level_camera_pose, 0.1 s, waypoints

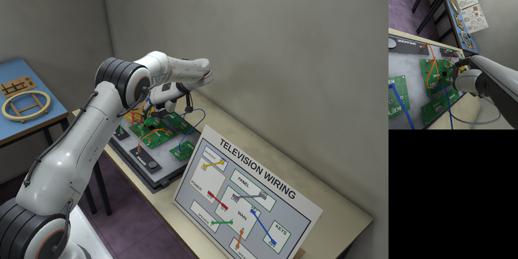R -105 871 1045, 6 95 30, -98 0 19, 0, tips 47 111 134, 41 156 172, 8 57 91, -14 53 84, -31 53 77. Base. Camera 967, 0 67 74, 100 0 0
R474718511506595530402500519000t500500500i500500500m500500500r500500500l500500500 B500500500

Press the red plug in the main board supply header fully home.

R473720511506595531402500519000m500499500l501500500
